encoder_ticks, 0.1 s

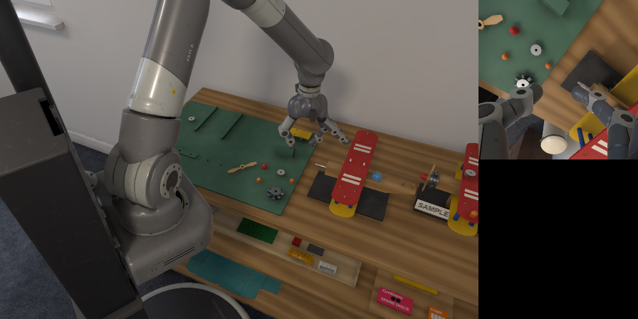R joints -33 32 -28 109 7 51 7, 571 90 937, 1 -1 -100, 89 -45 1, 39, tips 0 -33 175, 30 120 162, 0 29 177, -30 124 158. Torso joints 773. Base. Camera -50 -518 1636, 40 63 -67, 84 -55 -2
1675,2412,1733,3283,2123,2630,2133,39,0,-33,175,30,120,162,0,29,177,-30,124,158,773,0,0,2048

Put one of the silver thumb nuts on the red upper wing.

1669,2432,1774,3310,2147,2571,2105,36,0,-31,175,30,124,157,0,28,178,-30,125,157,773,0,0,2048
